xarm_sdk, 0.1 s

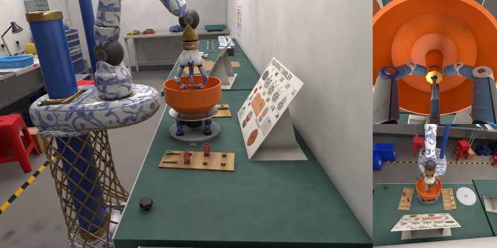R 375 -15 195, -1 0 -100, -90 44 0, 37, tips 0 -27 133, 23 14 132, -23 14 133. Base. Camera 449 -1065 506, -9 91 -40, 100 7 -6
arm.set_servo_cartesian([374.9, -14.9, 195.5, 179.7, -0.3, -116.4])
arm.set_gripper_position(224)
arm.move_thumb(0.0, -26.6, 132.9)
arm.move_index(23.0, 13.6, 132.3)
arm.move_middle(-22.9, 13.8, 132.8)
base.move(0.0, 0.0, 0.0)

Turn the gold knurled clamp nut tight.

arm.set_servo_cartesian([374.5, -15.6, 195.5, 179.8, -0.2, -113.2])
arm.set_gripper_position(223)
arm.move_thumb(0.0, -26.6, 133.0)
arm.move_index(23.6, 12.9, 132.2)
arm.move_middle(-23.0, 13.9, 132.8)
base.move(0.0, 0.1, 0.0)
